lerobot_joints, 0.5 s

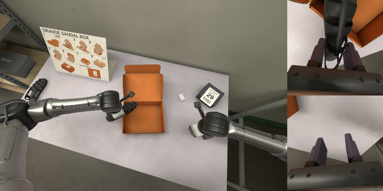R joints 29 63 -63 140 52 -89 50, 279 -259 179, 0 0 -100, 34 -94 0, 40. L joints 58 40 -89 121 58 -86 22, 372 134 161, 0 0 -100, -87 -50 0, 41. Torso joints 481. Base. Head 0 69. Camera 216 0 804, 36 0 -93, 0 -100 0
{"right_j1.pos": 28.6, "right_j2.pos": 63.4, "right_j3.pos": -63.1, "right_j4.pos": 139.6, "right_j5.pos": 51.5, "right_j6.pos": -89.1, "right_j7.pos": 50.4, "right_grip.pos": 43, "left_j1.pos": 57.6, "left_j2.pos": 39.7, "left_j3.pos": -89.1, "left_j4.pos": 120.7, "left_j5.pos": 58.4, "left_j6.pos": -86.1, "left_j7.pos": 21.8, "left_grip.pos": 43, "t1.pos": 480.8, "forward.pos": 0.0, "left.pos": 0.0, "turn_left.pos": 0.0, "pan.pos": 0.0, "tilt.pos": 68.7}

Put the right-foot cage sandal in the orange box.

{"right_j1.pos": 28.6, "right_j2.pos": 63.3, "right_j3.pos": -63.1, "right_j4.pos": 139.6, "right_j5.pos": 51.6, "right_j6.pos": -89.1, "right_j7.pos": 50.4, "right_grip.pos": 43, "left_j1.pos": 61.6, "left_j2.pos": 21.1, "left_j3.pos": -92.8, "left_j4.pos": 106.2, "left_j5.pos": 60.7, "left_j6.pos": -85.6, "left_j7.pos": -0.8, "left_grip.pos": 34, "t1.pos": 480.4, "forward.pos": 0.0, "left.pos": 0.0, "turn_left.pos": 0.0, "pan.pos": -0.1, "tilt.pos": 68.7}
